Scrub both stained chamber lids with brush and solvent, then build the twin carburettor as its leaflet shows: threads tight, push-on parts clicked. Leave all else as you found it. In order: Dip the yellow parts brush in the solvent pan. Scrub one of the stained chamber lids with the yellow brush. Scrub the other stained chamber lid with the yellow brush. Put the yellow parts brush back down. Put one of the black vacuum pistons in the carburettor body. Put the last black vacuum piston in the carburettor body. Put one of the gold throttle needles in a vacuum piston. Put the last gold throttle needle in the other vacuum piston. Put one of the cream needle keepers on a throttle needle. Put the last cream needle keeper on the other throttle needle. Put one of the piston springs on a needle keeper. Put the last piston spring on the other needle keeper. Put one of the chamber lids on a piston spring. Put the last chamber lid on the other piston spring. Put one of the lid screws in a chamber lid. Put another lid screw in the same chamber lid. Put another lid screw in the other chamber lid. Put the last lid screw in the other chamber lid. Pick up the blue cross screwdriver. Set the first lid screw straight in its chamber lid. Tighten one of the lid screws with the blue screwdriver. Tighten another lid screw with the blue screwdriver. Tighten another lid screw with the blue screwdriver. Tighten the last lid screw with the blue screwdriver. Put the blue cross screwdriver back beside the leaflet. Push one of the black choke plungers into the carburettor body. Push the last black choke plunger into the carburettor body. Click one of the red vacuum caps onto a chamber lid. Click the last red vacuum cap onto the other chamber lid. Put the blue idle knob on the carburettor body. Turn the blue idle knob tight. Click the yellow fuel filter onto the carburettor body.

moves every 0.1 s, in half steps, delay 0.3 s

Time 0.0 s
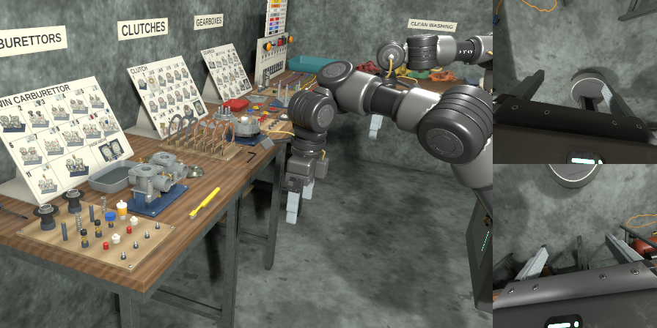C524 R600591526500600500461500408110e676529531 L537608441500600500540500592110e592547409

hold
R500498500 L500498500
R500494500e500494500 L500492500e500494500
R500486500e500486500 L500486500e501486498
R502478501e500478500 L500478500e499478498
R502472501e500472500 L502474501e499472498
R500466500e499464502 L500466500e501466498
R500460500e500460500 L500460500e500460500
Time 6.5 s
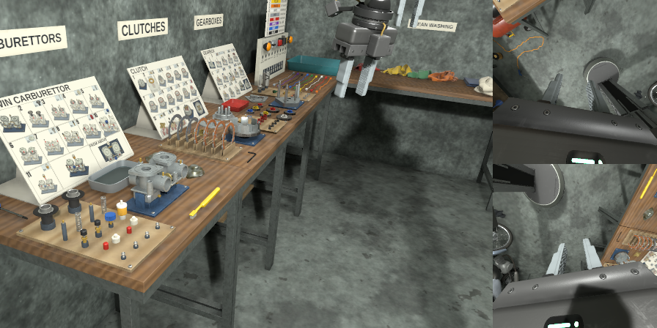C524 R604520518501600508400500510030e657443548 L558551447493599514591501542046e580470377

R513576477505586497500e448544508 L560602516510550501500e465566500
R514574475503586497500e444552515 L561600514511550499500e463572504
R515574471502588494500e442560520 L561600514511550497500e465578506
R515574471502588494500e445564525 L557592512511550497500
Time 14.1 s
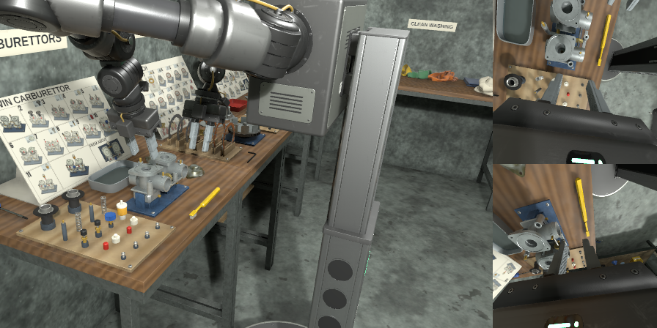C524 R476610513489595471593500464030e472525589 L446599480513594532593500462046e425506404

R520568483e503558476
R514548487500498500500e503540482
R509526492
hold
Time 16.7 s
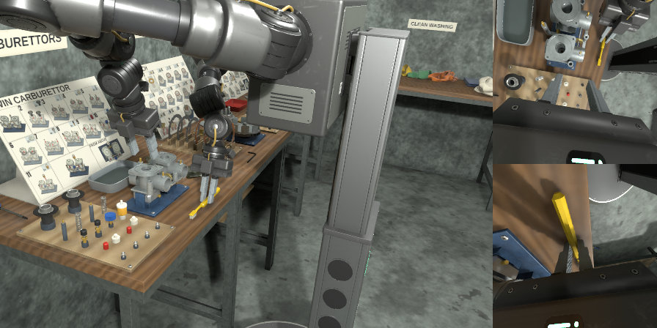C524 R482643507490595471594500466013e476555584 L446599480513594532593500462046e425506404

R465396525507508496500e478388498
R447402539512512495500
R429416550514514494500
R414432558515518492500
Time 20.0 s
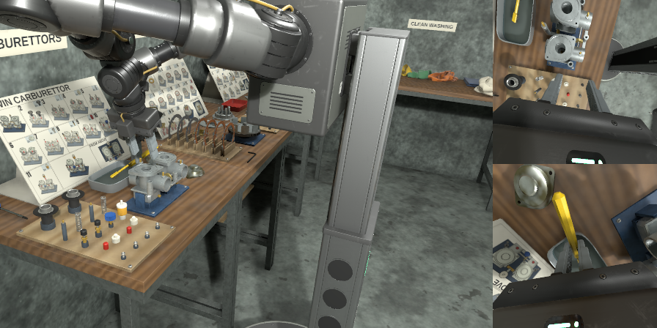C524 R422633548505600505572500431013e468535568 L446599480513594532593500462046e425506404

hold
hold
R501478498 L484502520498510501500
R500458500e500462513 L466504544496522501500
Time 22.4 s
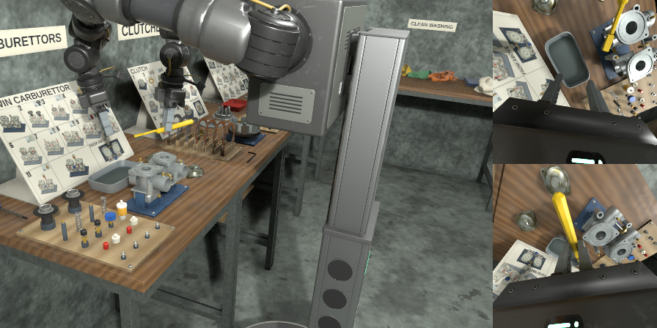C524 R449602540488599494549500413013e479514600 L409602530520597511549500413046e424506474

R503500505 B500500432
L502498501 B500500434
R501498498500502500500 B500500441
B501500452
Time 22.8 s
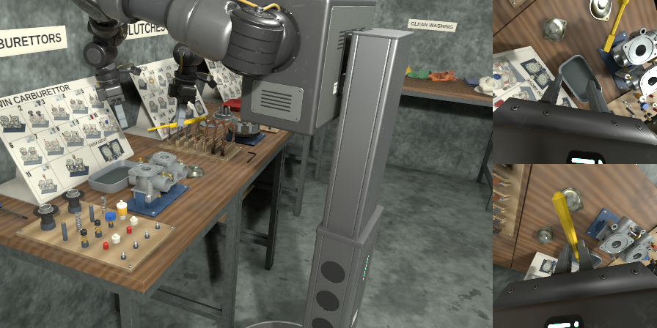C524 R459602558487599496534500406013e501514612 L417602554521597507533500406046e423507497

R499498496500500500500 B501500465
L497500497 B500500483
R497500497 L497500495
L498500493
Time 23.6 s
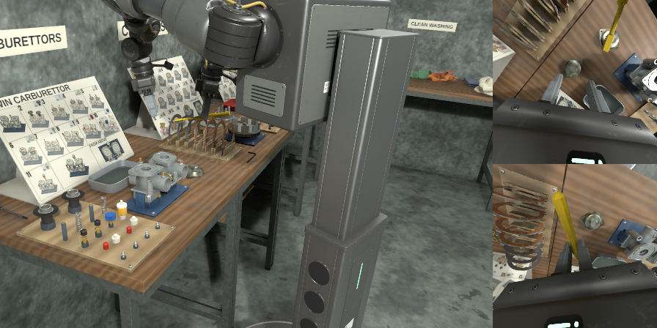C524 R473602573486599498515500401013e520515618 L431602577522597503516500401046e426506517

R500500500
hold
hold
hold
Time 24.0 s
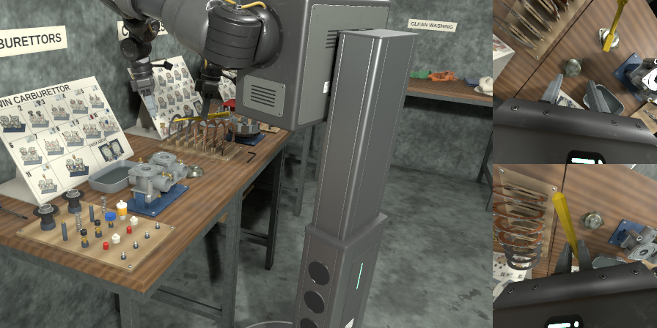C524 R473602574486599498516500401013e520515618 L431602578522597503516500401046e426506517

R500528500 L499528502
R499558502 L499560502
R498588501 L499594502e498576514
R497600503 L497606503e504588516
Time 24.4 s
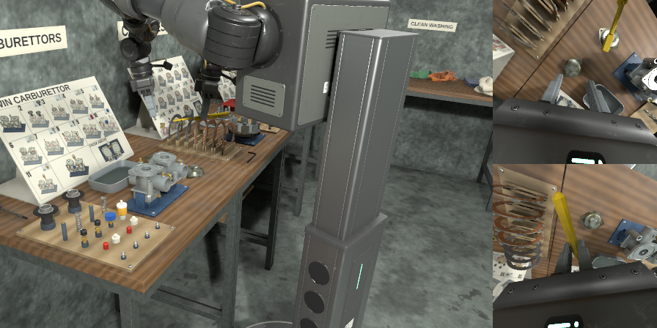C524 R473602573486599498516500401013e520516618 L431602577522597503516500401046e426508518

R498588501 L498594501e509580511
R500568500 L500570500e508566507
R502532501 L500532500
R502512499 L502512499
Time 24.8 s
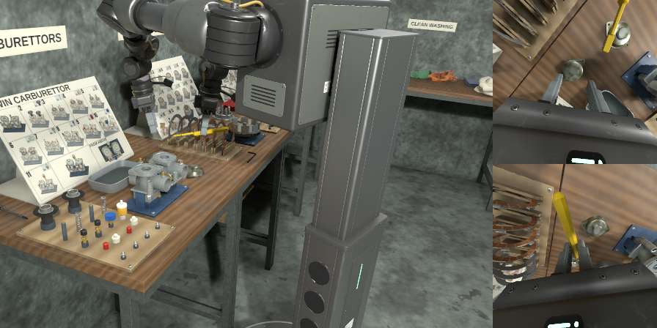C524 R472621574487599498516500401013e519531617 L431622578523597503516499401046e427525521

hold
hold
L502516499
L505534497
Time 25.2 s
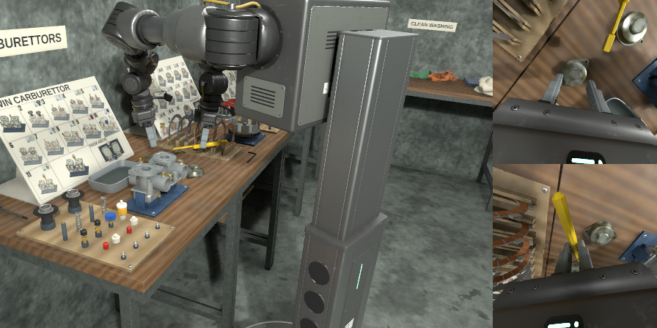C524 R472627574486599498516500401013e519534617 L431629578522597503516500401046e428529521

L507540496
L505536497
L502528501502500501500
L500524500
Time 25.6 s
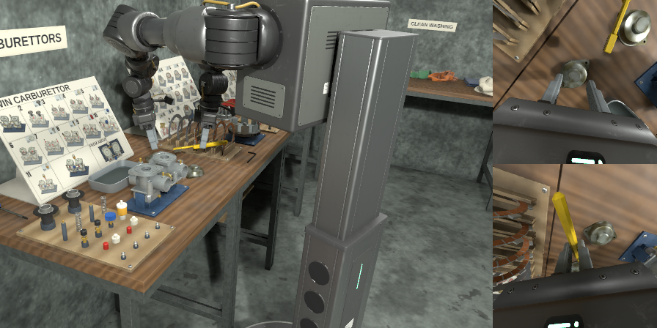C524 R472627574486599498516500401013e519534617 L432633578522597503516500401046e429533522

L500512500
hold
hold
L500500500500500500460
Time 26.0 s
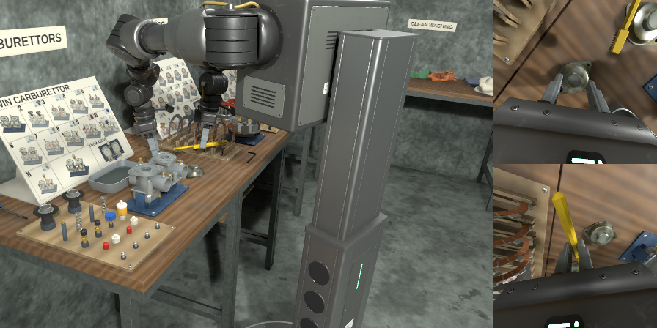C524 R472627574486599498516500401013e519534617 L432639577522597504516500401046e430537522

L500500500500500500460
L501500498500500500460
L501500498500500500469
R496502499
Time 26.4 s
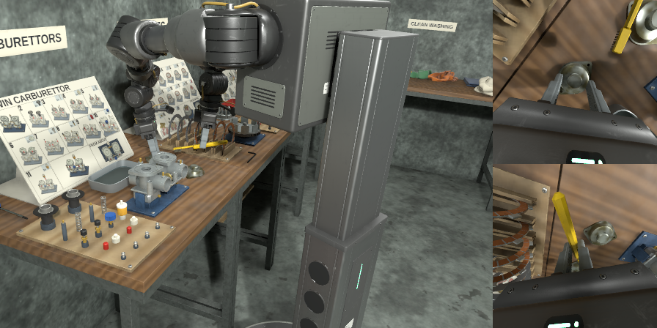C524 R472627574486599498516500401013e519534617 L432639578522597504516500401037e430537522

R474518495
R451534490
R439540486
R443536488
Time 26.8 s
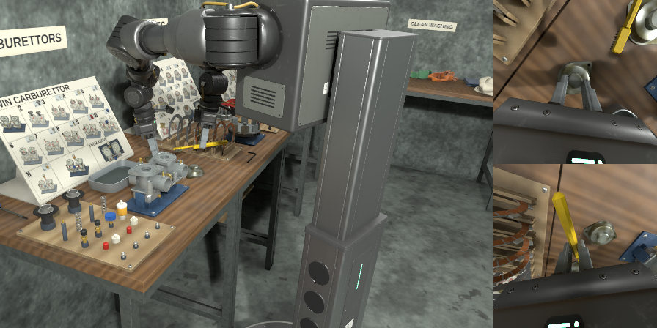C524 R471628574486599498516500401013e517535616 L432639577522597504516500401027e430537522

R465522492
hold
R500500500
hold
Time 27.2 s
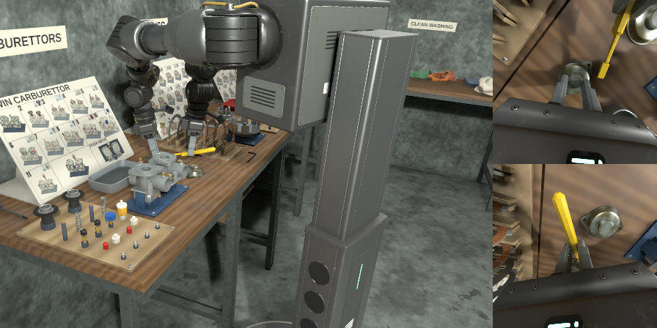C524 R460636571487599498516500401013e511540607 L432639577522597504516500401027e430537522

R498500499
R485506502
R472512504e489500482
R462512508
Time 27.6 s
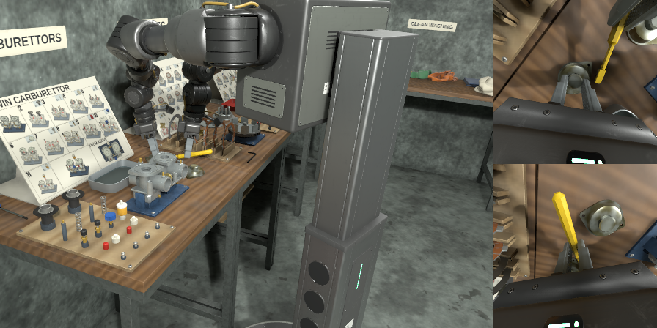C524 R459636571486599498516500401013e511540607 L432639577522597504516500401027e430537522

R460510507
R473506507
R494502507 L501500498
R520498510
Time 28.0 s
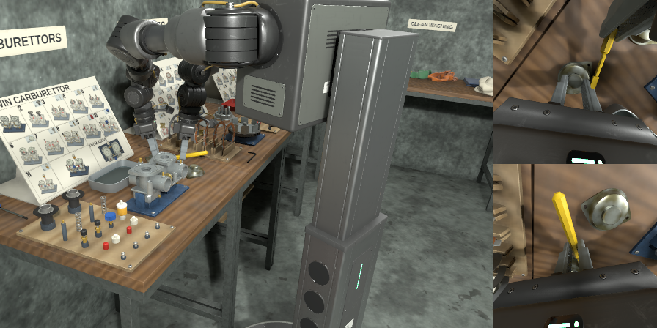C524 R453638572486599497516499401013e508541602 L432639578522597504516501401027e430537522

R538494511
R532494511
R512498508
R483504501
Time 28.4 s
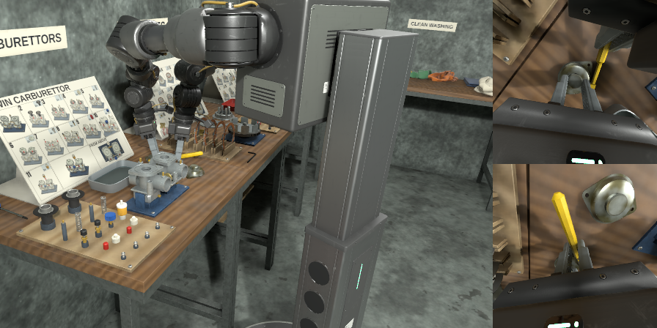C524 R453638572486599497517499401013e510541605 L432639578522597505516501401027e430537522

R463508498
R470506497
R491502504
R521498508
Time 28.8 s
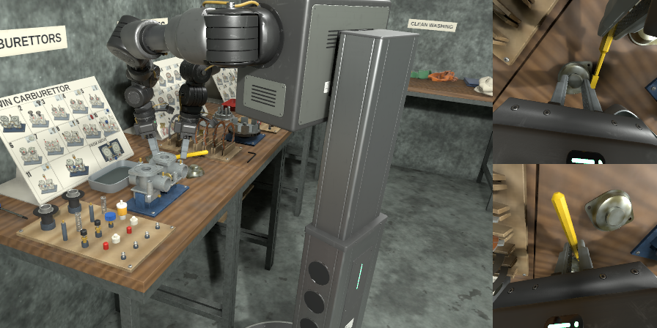C524 R454638573486599496517499402013e509542603 L432639578522597505516501401027e430537522

R538494511
R532494511
R513498506
R491502502
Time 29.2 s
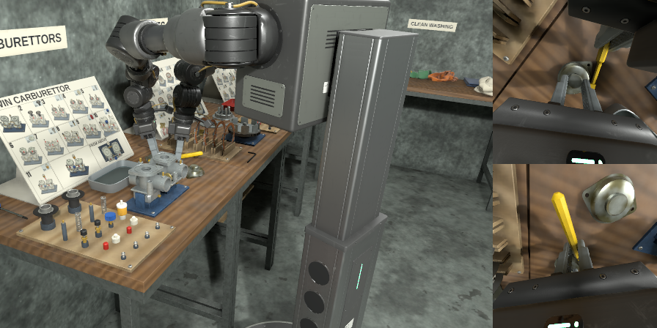C524 R453638573486599497517500401013e510542605 L432639578522597504516501401027e430537522

R482504499
R485504502
hold
hold
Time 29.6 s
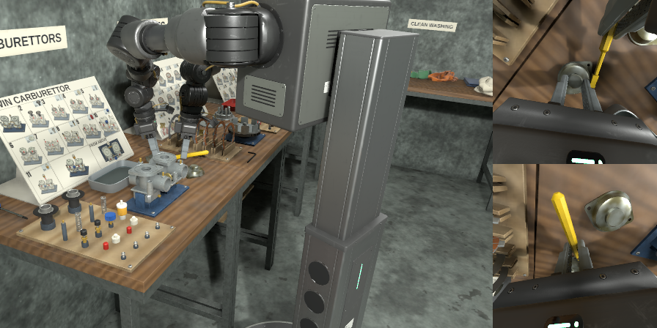C524 R455638573486599497517499401013e510542605 L432639578522597504516501401027e430537522

hold
R489502501
R482504499
R484504499
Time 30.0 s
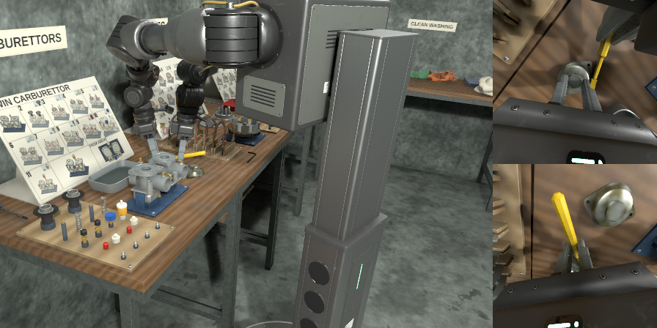C524 R454638573486599497517499401013e509542604 L432639578522597504516501401027e430537522

R497500503
R521496508e506488514
R538494511e515486527
R531494509e516494523
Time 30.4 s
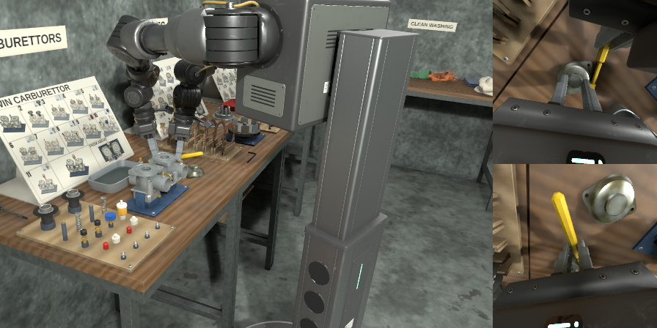C524 R451639572486599497517499401013e508542602 L432639578522597504516501401027e430537522

R511498505
R484504499
R464508496
R470506497
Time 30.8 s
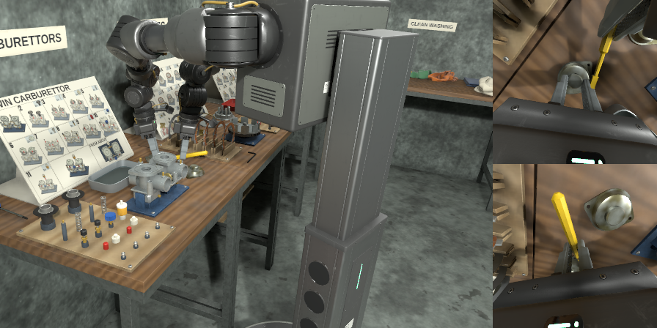C524 R456638573486599497517499401013e510541606 L432639578522597504516501401027e430537522

R491502502
R521496508
R539494509
R531496509
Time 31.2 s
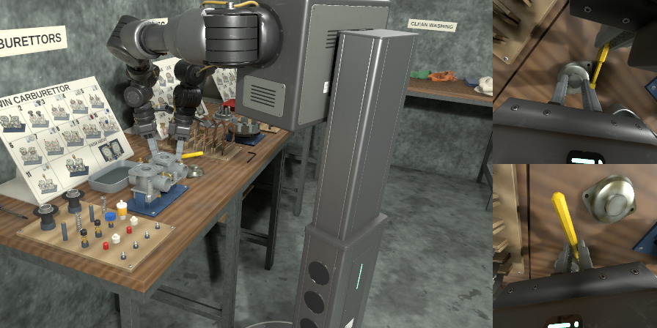C524 R451639572486599497517499401013e508542602 L432639578522597504516501401027e430537522

R511500505
R482504499
R464506496
R470506497
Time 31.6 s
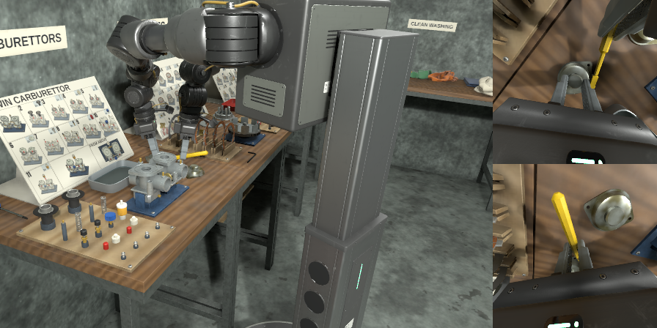C524 R456638573485599497517499401013e511541606 L432639578522597504516501401027e430537522

R491502502
R521498508
R538494511
R531494509
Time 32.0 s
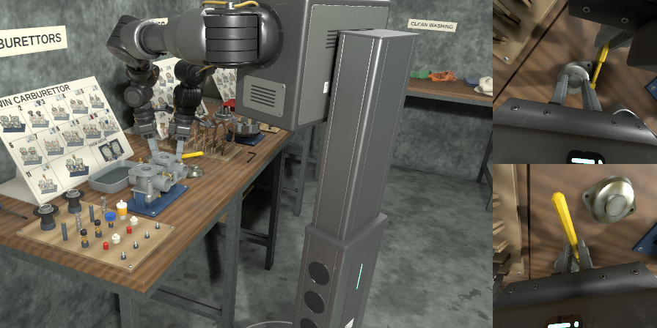C524 R451639572486599497517499401013e508542602 L432639578522597504516501401027e430537522

R509498505
R482504499
R464506496e478498469
R470506497
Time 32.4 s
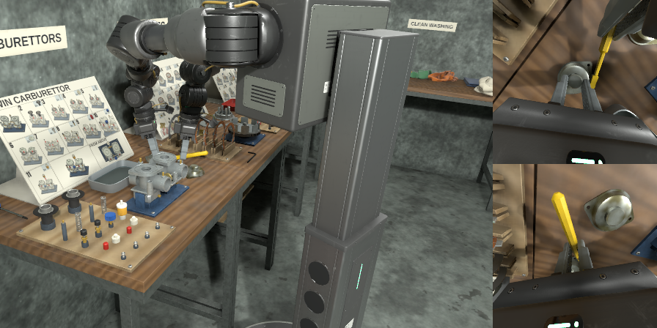C524 R456638573486599497517499401013e511542606 L432639578522597504516501401027e430537522

R489502503
R519498508
R538494511
R533494510
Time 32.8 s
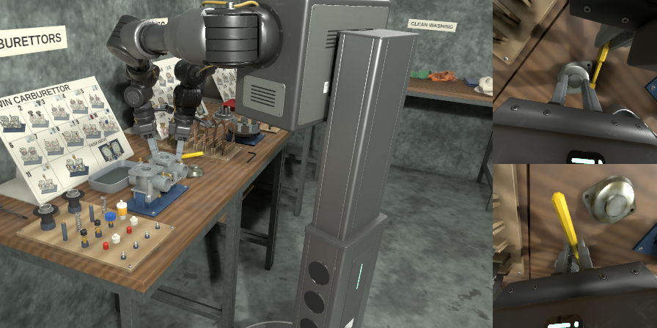C524 R451639572486599497517499401013e508542602 L432639578522597504516501401027e430537522

R511498505
R482504499
R464508496
R470506497
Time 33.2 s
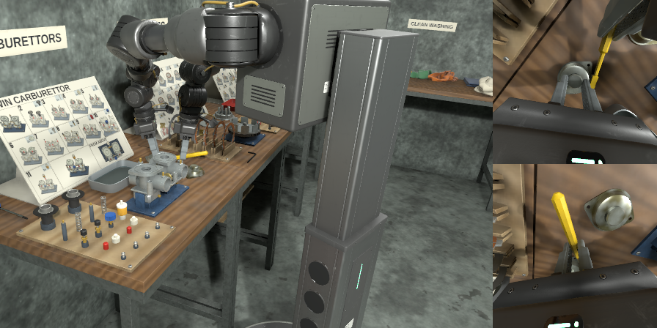C524 R456638573485599497517499401013e511541606 L432639578522597504516501401027e430537522

R491502502
R519496508
R539494509
R533494510
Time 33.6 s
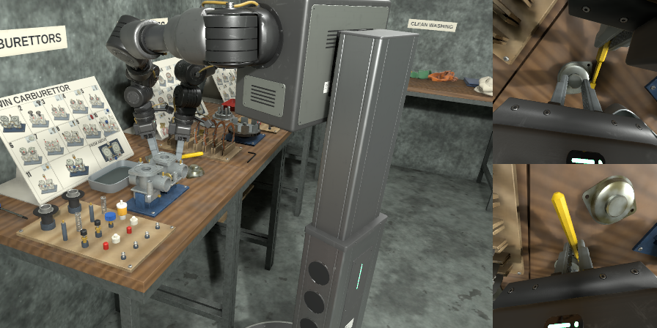C524 R451639572486599497517499401013e508542602 L432639578522597504516501401027e430537522

R511500505
R482504499
R462508495
R468506497
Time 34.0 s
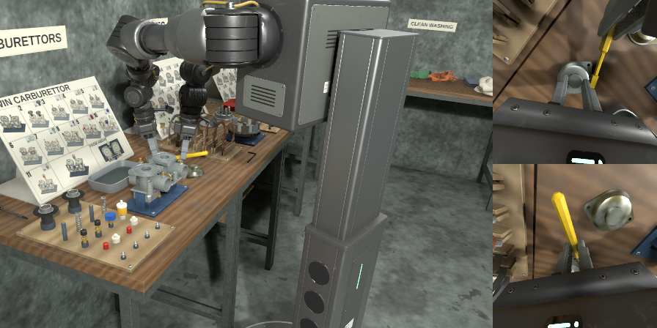C524 R456638573485599497517499401013e511542606 L432639578522597504516501401027e430537522

R489502501
R509498505
R521496508e508490515
R517498507
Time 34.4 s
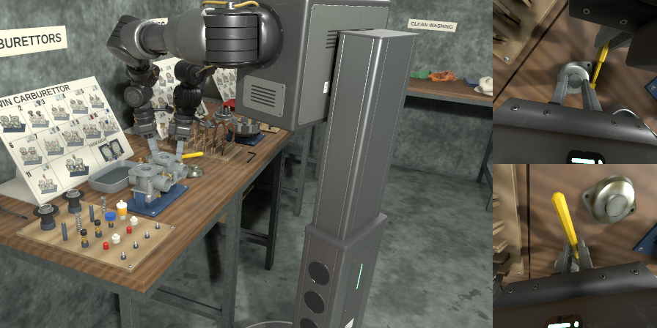C524 R451639572486599497517499401013e508543602 L432639578522597504516501401027e430537522

hold
hold
R491502502
R483504501
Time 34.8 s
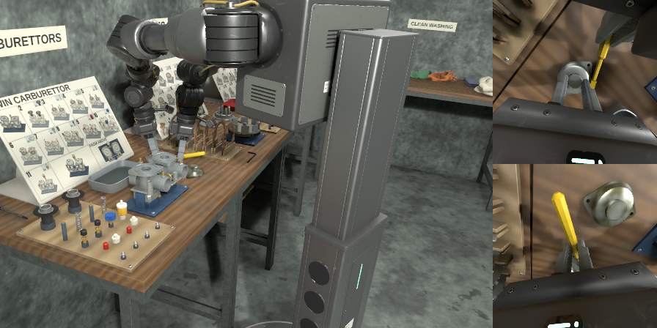C524 R453639573485599497517499401013e509541604 L432639578522597504516501401027e430537522

R485504502
R497502503
R519498508
R536494511
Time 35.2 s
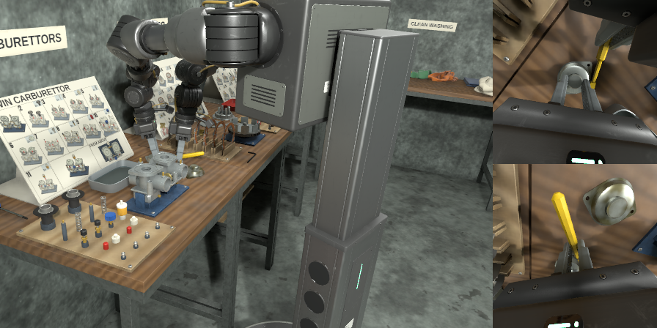C524 R451639572486599497517499401013e508542602 L432639578522597504516501401027e430537522

R532494511
R513498506
R484504499
R464508496
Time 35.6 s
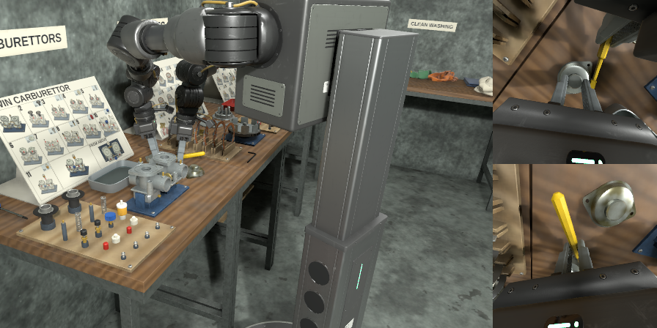C524 R455638573486599497517500401013e511541606 L432639578522597504516501401027e430537522

R470508497
R491504502
R519498508
R538494511
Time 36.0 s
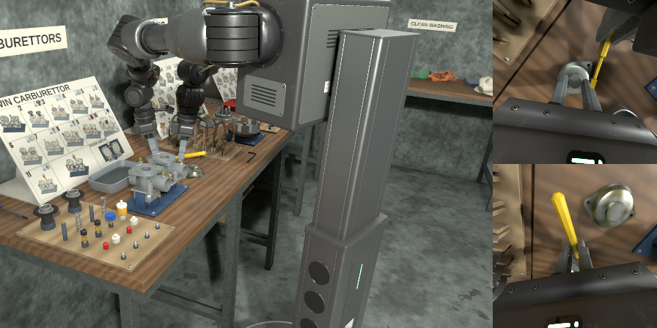C524 R452639572486599497517499401013e508542602 L432639578522597504516501401027e430537522

R532494511
R511498505
R482504499
R462508495
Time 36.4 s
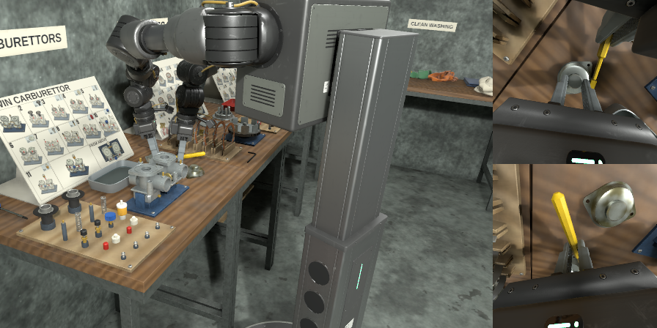C524 R456638573485599497517499401013e511542606 L432639578522597504516501401027e430537522

R470506497
R491502502
R519498508
R538494511e518488530
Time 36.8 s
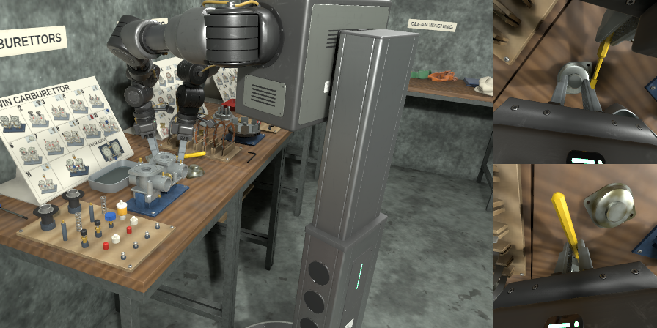C524 R452639572486599496517499401013e508543602 L432639578522597504516501401027e430537522

R533494510
R511498505
R482504499
R464508496
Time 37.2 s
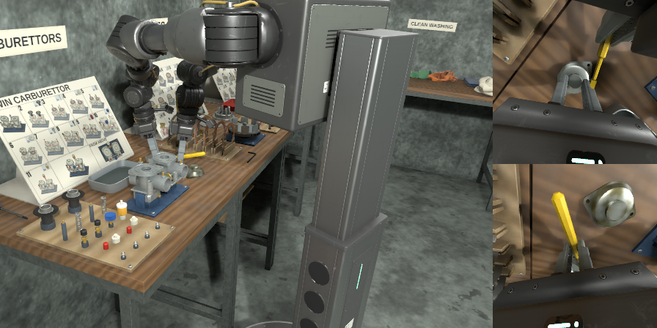C524 R455638573485599497517500401013e510541606 L432639578522597504516501401027e430537522

R470508497
R491502502
R519498508
R538494511
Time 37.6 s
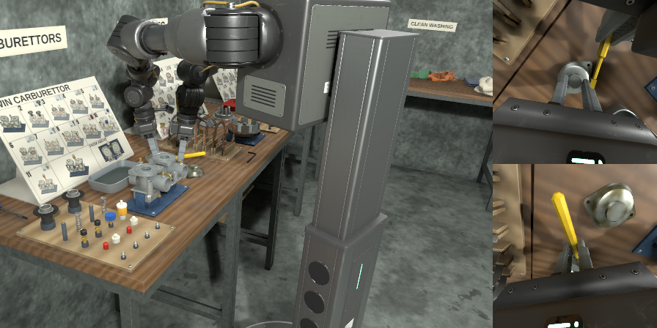C524 R452639572486599497517499401013e508542602 L432639578522597504516501401027e430537522

R533494510
R511498505
R482504499
R464508496
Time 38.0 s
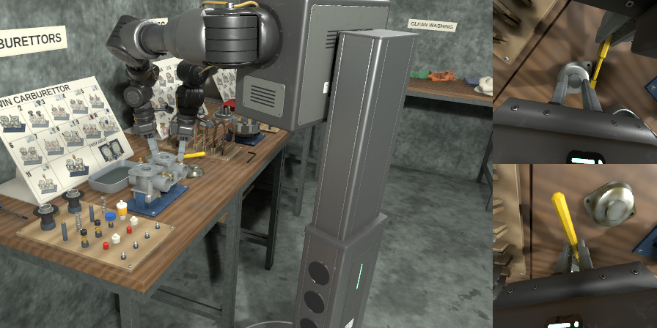C524 R455638573485599497517499401013e511542606 L432639578522597504516501401027e430537522

R470508497
R487504500
R508500507
R521498508
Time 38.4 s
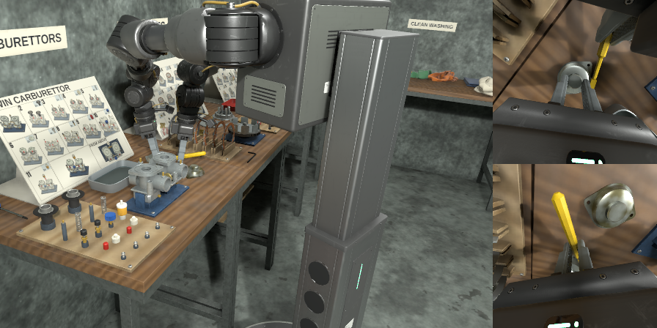C524 R452639572486599496517499401013e508542602 L432639578522597505516501401027e430537522

R517498507
hold
hold
R491502502
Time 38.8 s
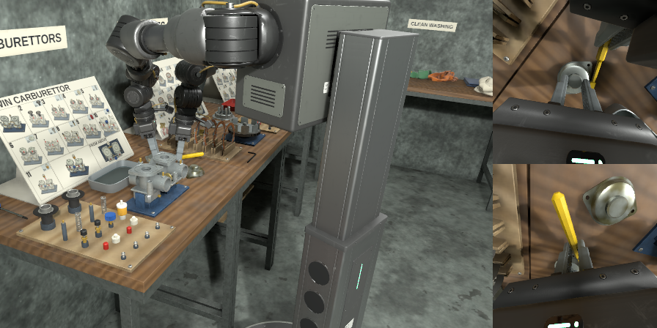C524 R453639573486599497517499401013e509542604 L432639578522597504516501401027e430537522

R483504501
R485504502
R497502503
R519498506
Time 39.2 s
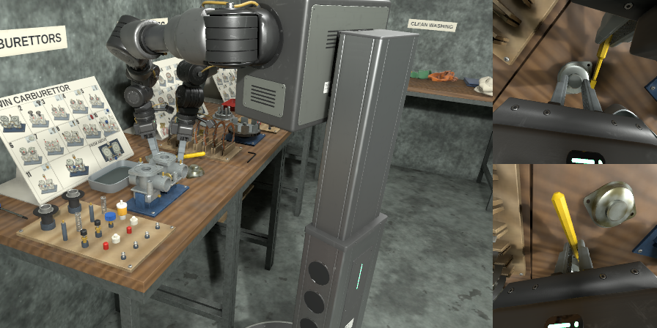C524 R452639572486599497517499401013e508543602 L432639578522597504516501401027e430537522

R537494509
R533494510
R511498505
R482504499
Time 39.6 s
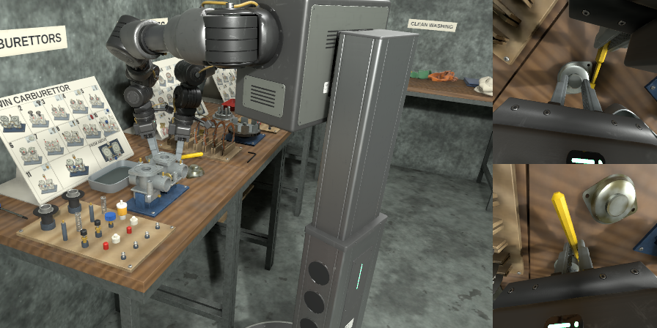C524 R453639572486599497517500401013e510542605 L432639578522597504516501401027e430537522

R464508496
R470506497
R489502501
R519498508e505488512
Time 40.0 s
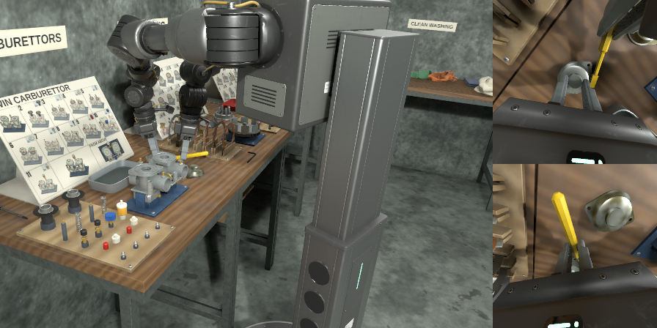C524 R454639573486599496517499401013e509543603 L432639578522597504516501401027e430537522

R538494511e520488531
R533494510
R512500503
R482506499
